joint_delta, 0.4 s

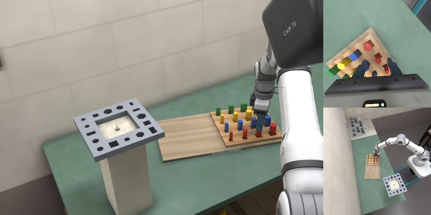R joints 38 54 79 0 47 -75, 568 -395 862, 0 0 -100, -60 80 0, 60. Torso joints 536. Camera -229 483 1738, 72 -41 -56, -54 -84 -7

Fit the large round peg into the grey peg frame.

R496521503500477504472
